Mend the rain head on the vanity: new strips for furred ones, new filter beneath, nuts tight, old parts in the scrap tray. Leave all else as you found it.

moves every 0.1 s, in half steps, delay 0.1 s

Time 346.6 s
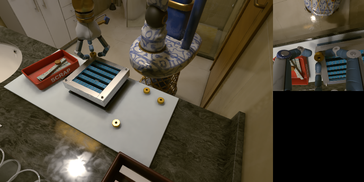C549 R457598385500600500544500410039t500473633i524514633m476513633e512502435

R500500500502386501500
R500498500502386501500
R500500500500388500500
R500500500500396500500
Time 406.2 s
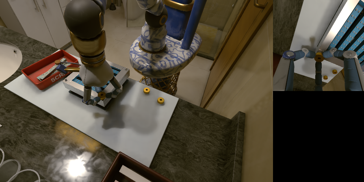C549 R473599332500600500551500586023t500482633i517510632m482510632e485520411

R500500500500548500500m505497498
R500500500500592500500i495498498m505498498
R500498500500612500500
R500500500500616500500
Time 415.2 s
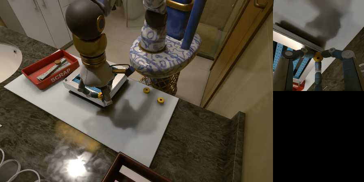C549 R473599332500600500443500418021t500481632i516508633m484508633e503516405

R500500500498616499500
R502498501500616500500
R502498499500618500500
R501500498498618499500
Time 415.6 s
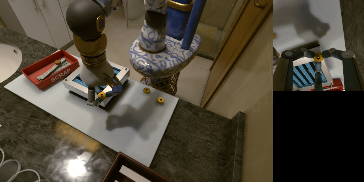C549 R473599333500600500400500500021t500481632i516508633m484509633e508515403

R500500500498616499500
R500498500500616500500t500503498m505496497
R502500501500616500500i494499497
R502500501500618500500
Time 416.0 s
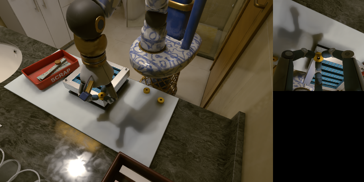C549 R473599332500600500435500576021t500481632i516509633m483509633e512516401

R500498500498610499500
R501498498500568500500
R500498500500526500500
Rt500502499i495498497
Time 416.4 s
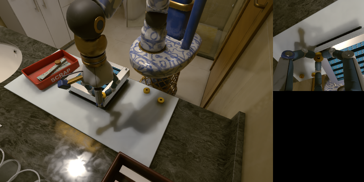C549 R473599332500600500490500600021t500481632i516509633m483509633e514516400

hold
R500500500500498500500t500501499i496498498m504498498
R500498500500494500500i499500500m501499500
R501498498500484500500t500499500i500501500m499500500
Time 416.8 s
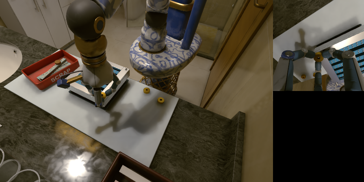C549 R473599333500600500492500600022t500481632i516509633m483509633e514516400

R501500498500448500500t500499500i501501500m499501500
R502500501500410500500t500498500i502501499m499501499
R500500500500390500500t500497500i502500499m498502499
R500500500499386502500t500494500i506502499m495503499
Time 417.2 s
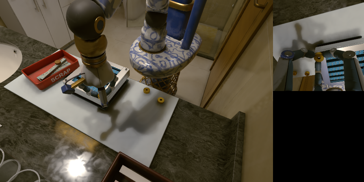C549 R474599332500600500457500590025t500480632i518511634m482509633e512516401

R500500500501386502500t500494500i506503499m494504500
R499498502502386501500m496503500
R498500499502386501500i502501500
R498500499500388500500t500499501
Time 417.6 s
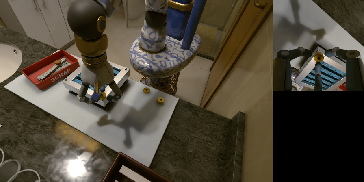C549 R473599332500600500402499518038t500473632i524514632m476513633e508515403

R500500500500388500500
R499498502500386500500
R500498500502386501500
R500500500502386501500
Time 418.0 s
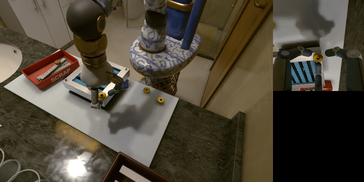C549 R473599332500600500415499448039t500473633i524514633m476514632e505515405

R500500500500386500500
R500500500500386500500e474502511
R500500500502386501500
R500500500502388501500
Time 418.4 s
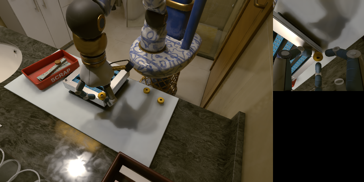C549 R474599332500600500482500402039t500473633i524514633m476514632e500516406

R500500500500388500500
R499498502499386502500
R500500500499386502500
R500500500500386500500
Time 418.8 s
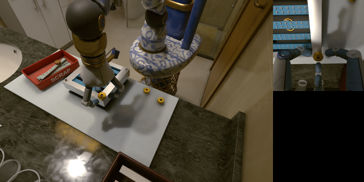C549 R473599332500600500561500421039t500473633i524514633m476514632e496516408

R500500500502388501500
R500498500502388501500
R500498500500386500500
R500500500500386500500
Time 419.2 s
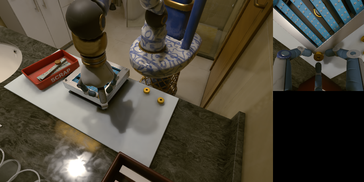C549 R474599332500600500600500491039t500473633i524514633m476514632e492518409

R500502500499388502500
R500500500499394502500
R499498502500432500500
hold
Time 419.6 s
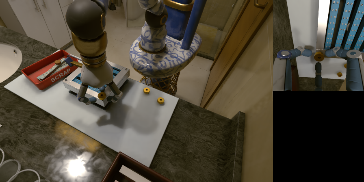C549 R474599332500600500569500572039t500473633i524514633m476514632e486520411

R500500500
hold
Rt500503500i497499500m502499500
R500500500500500500500t500506500i496497500m504498500
Ri496497500m504498500
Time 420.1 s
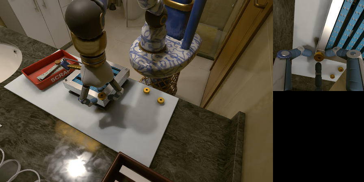C549 R473599332500600500567500575037t500474633i523513633m477513632e486520411

Rt500504500i496497500m504498500
Rt500503500i495498500m504498500
Rt500503500i495498500m504498500
Rt500503500i499500500m504498500
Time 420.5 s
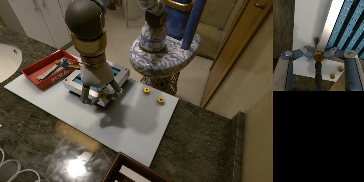C549 R473599332500600500566500575027t500479633i519510633m481511633e486520411

Rt500504499m502499500
Rt500499499i498499499
Rt500502497i492496495m506497496
Rt500506495i488493492m510494493
Rt500509495i486492491m512493491
R501498498500508500500
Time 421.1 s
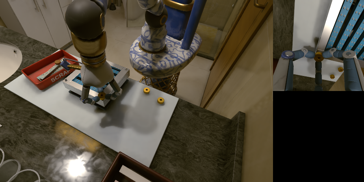C549 R474600332500600500566500575021t500482631i517509632m484509632e486520411

R501498498500548500500t500507496
R500498500500590500500
R500498500500610500500
R500498500500614500500
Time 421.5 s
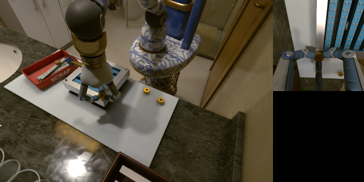C549 R473600332500600500592500539020t500483631i517508632m485510632e490518410

R500498500500616500500
R501498498500616500500
R501498498500616500500
R500498500498616499500t500507496i485495491m510493493
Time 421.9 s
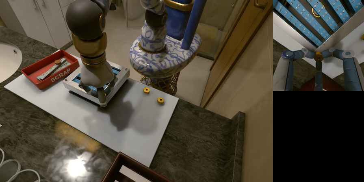C549 R473599332499600500590501457020t500482631i517508632m486509631e495517408

R500500500498616499500
R501500498501616498500
R501500498501616498500
R501500498498614499500
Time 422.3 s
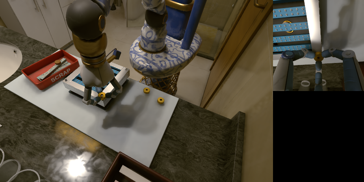C549 R473599332500600501537501407020t500482632i517508632m485509631e498516407

R501500498498614499500
R501500498500616500500
R501500498500616500500
R501500498500616500500
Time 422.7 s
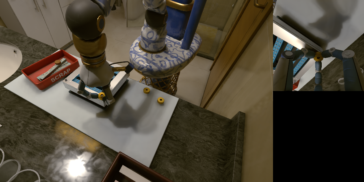C549 R473599333500600500445500416020t500481632i516508632m485508632e503516405

R501500498498616499500
R501500498498614499500
R500500500500614500500
R500500500500616500500
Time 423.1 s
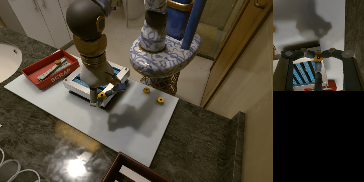C549 R473599333500600500403500475020t500482632i516508632m484509632e506515404

R501500498500616500500i487496492m510492493
R500500500498616499500
R500500500498616499500
R500500500500616500500
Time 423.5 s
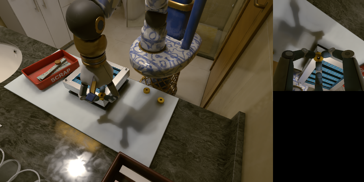C549 R473599333500600500424500565020t500482632i516507632m485510632e511516402

R500500500500616500500
R500500500500608500500i485498492m509489492
R500502500500570500500
R502502501500528500500i483503491m507484491
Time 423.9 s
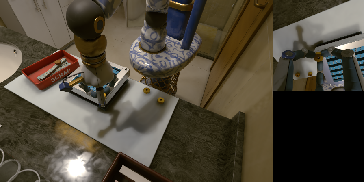C549 R473599333500600500485500599021t500482632i518503632m487514632e513516400

Ri483505492
Rt500507497i482506492m506482491
Rt500505498i487502494m507488493
R502500501t500502499i496501498m502495498
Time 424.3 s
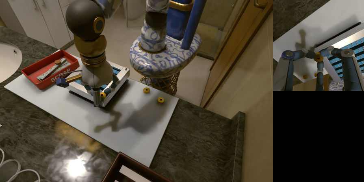C549 R473599332500600500497500600021t500482631i518503632m486514632e514516400

Rt500499500i501500500m500501500
Rm499501500
Rt500498500i502501500m498501500
Rt500497500i502502500m498501500
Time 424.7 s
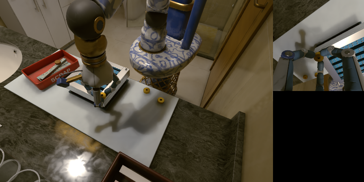C549 R474599332500600500497500600024t500481632i520502632m486515632e514516400

Rt500494500i505506500m495502500
Rt500494500i505508500m493500500
Ri503508500m493499500
Rt500498501i500505501m496498501
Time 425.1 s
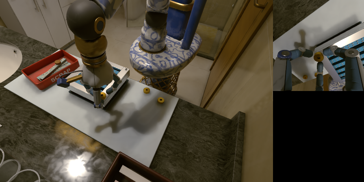C549 R474600333500600500497500600036t500474632i525510632m479515632e514516400

Rt500499501m498499500
Ri499501500m499499500
R500496500500496500500i499501500
R505480504500476500500
R512464508500452500500
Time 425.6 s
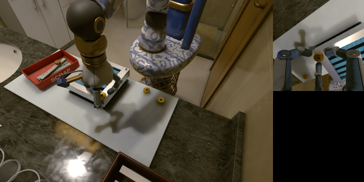C549 R473599332500600500496500600038t500473633i524513633m477514633e514516400

R530468517500422500500
R545484524502398501500
R553496526502386501500
R554502529502384501500
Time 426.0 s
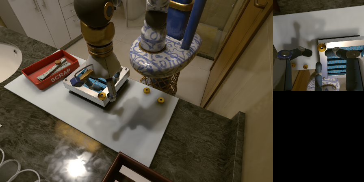C549 R479594336500600500446500584038t500473633i523513633m477514633e515512406

R552506528501386498500
R552510528502386499500
R550516528502384501500
R550518528500384500500
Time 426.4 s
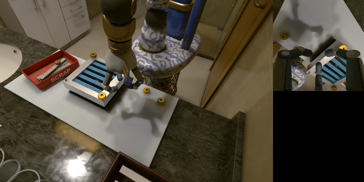C549 R490595342500600500401500515038t500473633i523513633m477514633e517507414

R548520527501386498500
R549522525502386499500
R547524525502384501500
R546526527500384500500
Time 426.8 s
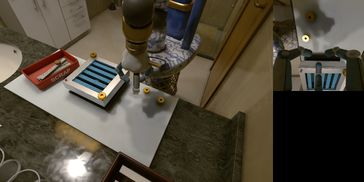C549 R502600348500600500431500428038t500473633i523513633m477514633e518505421

R546528527501384498500
R543532523502390501500
R529536515502414501500
R513538506500442500500
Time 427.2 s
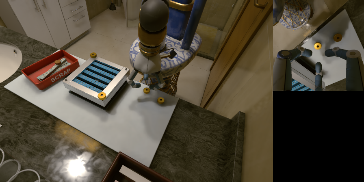C549 R511606353499600500497500400038t500473633i523513633m477514633e519504424

R504524501501470498500
hold
hold
hold
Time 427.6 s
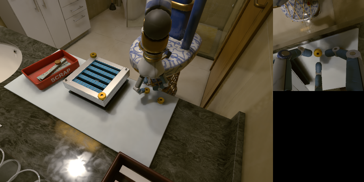C549 R513611354500600500525500403038t500473633i523513633m477514633e518504422

R495502503
R494506505498500499500
R497514503
R500520500
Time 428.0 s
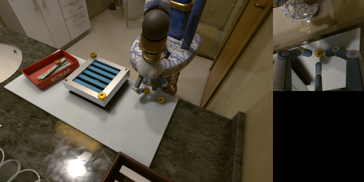C549 R512612354500600500525500403038t500473633i523513633m477514633e518504422

R500526500
R500526500
R500516500
hold
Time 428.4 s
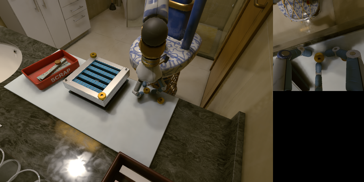C549 R512617354500600500525500403038t500473633i523513633m477514633e517505419

hold
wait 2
Rt500505500i496497500m504497500
hold
Rt500504500i495497500m504497500
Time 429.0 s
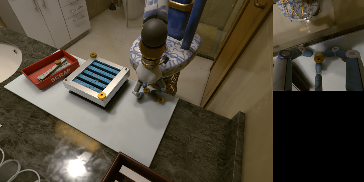C549 R512617354500600500525500403033t500476633i521512633m479512633e517506419

Rt500503500i495498500m504497500
Rt500503500i495498500m504498500
Rt500503500i495497500m505498500
Rt500504500i500500499m500501500
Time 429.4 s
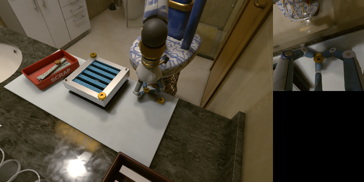C549 R512617354500600500525500403023t500480633i516509633m483509633e517506419

Rt500499500i498499499m501500499
Rt500501498i495498497m505498497
Rt500502498i492496496m507496496
Rt500503498
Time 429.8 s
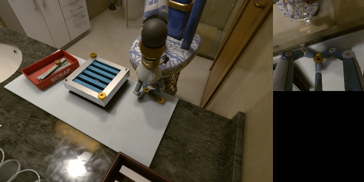C549 R512617354500600500525500403022t500481632i516509633m483509633e517506419

Ri494497497
hold
hold
R500472500
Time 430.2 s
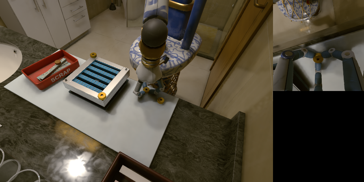C549 R512617354500600500525500403021t500481632i515508633m483509632e517506419

R496442501500496500500
R473420500500470500500
R444414498502442501500
R413430497501422502500
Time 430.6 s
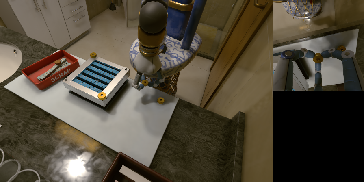C549 R508605354500600500538499408021t500481632i515508633m483509632e518504424

R391454494499414502500
R376476494502410501500
R372488495502410501500
R372492495501410502500
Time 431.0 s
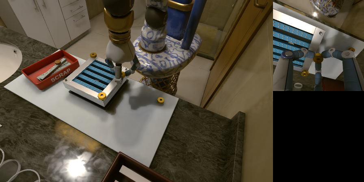C549 R482596353501600500589499455021t500481632i515508633m483509632e510505423

R372494495499410502500
R375494493499412502500
R378494495499416502500
R395496495499426504500
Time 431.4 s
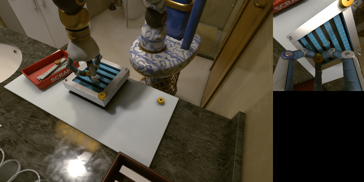C549 R458594352501600501599499510021t500481632i515508633m484509632e500509419

R413496497499438504500
R434496497499452502500
R452498498499466502500
R475500499499482502500
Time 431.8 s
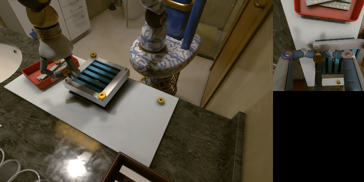C549 R440593351500600500585500552021t500481632i515508633m484509632e487517416

R492498500
hold
hold
R500502500
R500506500498500499500
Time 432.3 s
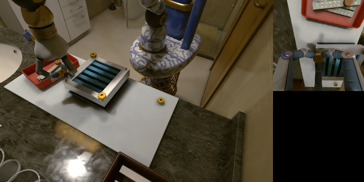C549 R439593351500600500584500554021t500481632i515508633m484509632e486517416

R500520500
R500532500
R501528498
R500516500500508500500
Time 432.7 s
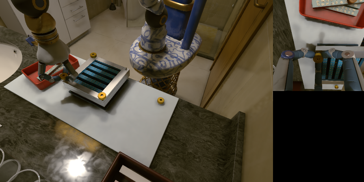C549 R439598351500600500584500554021t500481632i515508633m484509632e485518416

R500506500500548500500
R501504498501594498500
R501498496501616498500i494497496
R499498496500622500500
